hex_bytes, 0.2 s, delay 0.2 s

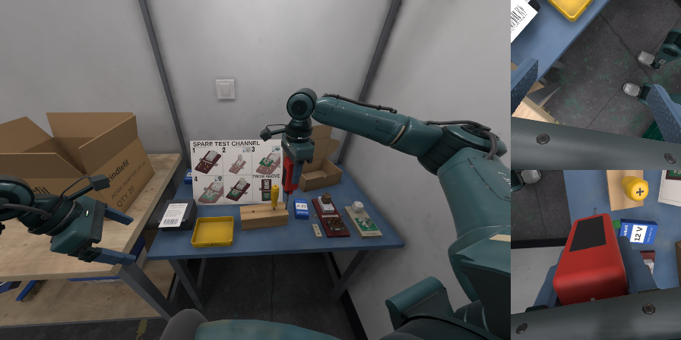R 112 319 411, 1 100 -1, -21 1 98, 42. L -306 370 232, 38 89 24, 53 0 -85, 110. Camera 1413, 0 59 81, 100 0 0

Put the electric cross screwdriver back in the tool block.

9B69828B180481284CB5E800800800800800800000
